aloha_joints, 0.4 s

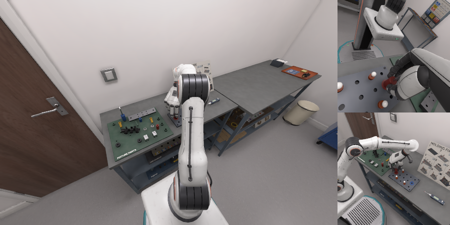R joints 28 35 78 -34 129 154, 506 -209 65, -2 0 -100, -64 76 1, 18, tips 21 45 177, 34 84 179, 9 84 178, -14 61 79, -31 60 72. Torso joints 438. Base. Head -28 45. Camera 13 117 658, 63 -34 -70, -47 -88 0
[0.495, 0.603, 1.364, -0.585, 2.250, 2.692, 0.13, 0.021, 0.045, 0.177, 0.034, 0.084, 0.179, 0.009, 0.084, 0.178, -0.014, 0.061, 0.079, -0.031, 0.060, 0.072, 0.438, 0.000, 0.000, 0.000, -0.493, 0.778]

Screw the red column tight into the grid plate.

[0.462, 0.611, 1.349, -0.687, 2.289, 2.548, 0.16, 0.021, 0.043, 0.177, 0.033, 0.087, 0.179, 0.009, 0.086, 0.178, -0.015, 0.060, 0.079, -0.031, 0.060, 0.072, 0.438, 0.000, 0.000, 0.000, -0.492, 0.778]
